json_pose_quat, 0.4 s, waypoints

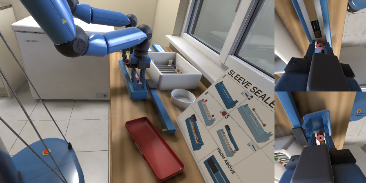R 548 -119 862, 0 0 -100, -93 35 0, 33. L 629 112 862, 0 -1 -100, -73 68 0, 33. Base. Camera 114 -689 1255, 52 66 -54, 83 -55 11
{"right": {"position": [0.548, -0.119, 0.862], "rotation": [0.001, 0.568, -0.823, 0.000], "gripper": 0.033}, "left": {"position": [0.629, 0.112, 0.862], "rotation": [0.003, 0.397, -0.918, 0.002], "gripper": 0.033}, "base": [0.000, 0.000, 0.000]}

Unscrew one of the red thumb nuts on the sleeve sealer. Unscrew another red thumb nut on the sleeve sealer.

{"right": {"position": [0.548, -0.119, 0.863], "rotation": [0.001, 0.567, -0.823, 0.000], "gripper": 0.002}, "left": {"rotation": [0.001, 0.396, -0.918, 0.000], "gripper": 0.000}}
